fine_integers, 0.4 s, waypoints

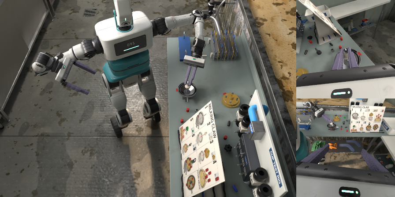R 330 -308 307, 41 71 -58, 84 -54 -7, 128. L 430 249 118, 60 -61 -52, -71 -70 -1, 17. Base. Camera 1321 -347 1327, -58 21 -79, 40 91 -5
33027,-30783,30669,-21477,-11200,-10616,12800,43008,24936,11837,22617,-9559,12777,1652,0,0,0

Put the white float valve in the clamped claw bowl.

33034,-30785,30672,-21477,-11198,-10615,12800,42997,25021,7435,22611,-9537,12804,3950,1,-1,-3
